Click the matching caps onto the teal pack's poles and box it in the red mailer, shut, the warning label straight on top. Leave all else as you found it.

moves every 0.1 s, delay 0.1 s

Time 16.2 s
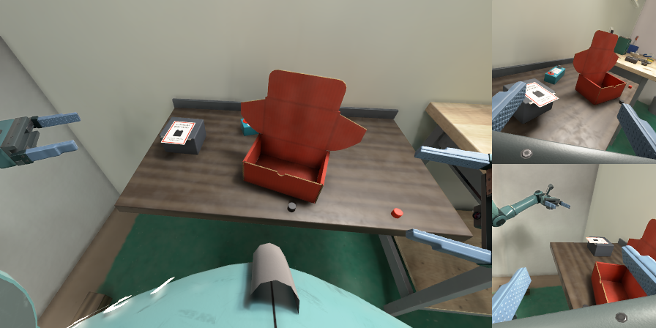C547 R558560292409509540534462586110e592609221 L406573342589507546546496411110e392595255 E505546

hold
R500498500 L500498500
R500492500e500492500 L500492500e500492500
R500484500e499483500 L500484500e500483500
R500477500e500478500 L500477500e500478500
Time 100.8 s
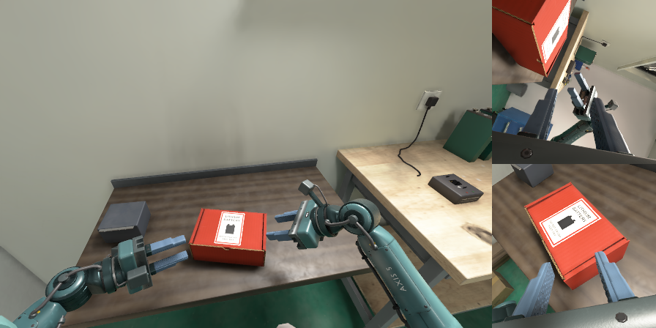C536 R517618336432564535545500589050e584610254 L464616321586512549502402521040e395600223 E510536

hold
hold
hold
hold
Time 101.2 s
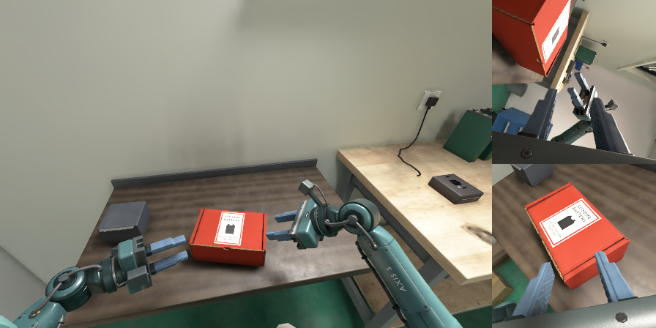C536 R517618336432564535545500589050e584610254 L464616321586512549502402521040e395600223 E510536

done
